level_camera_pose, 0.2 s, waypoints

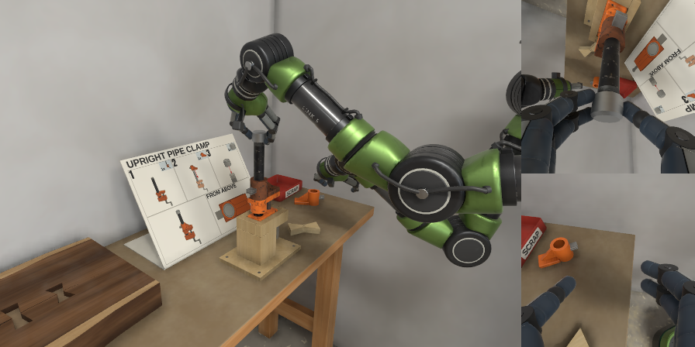R 249 383 993, 35 63 69, 91 -7 -40, 74, tips 0 -46 145, 12 45 147, -12 45 147. L -3 184 802, 23 79 57, -93 1 37, 28, tips 0 23 145, 12 -23 146, -12 -21 146. Base. Camera 528, 0 33 94, 100 -1 0
R562596498535563569591493460074t500500500i500500500m500500500 L499546450523579557407501537028t500500500i500500500m500500500 B500500500

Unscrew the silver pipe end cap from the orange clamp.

R562596498534563570592494460074i500499500m500499500 L500546450492579561401500486013t500486496i500512496m500508498
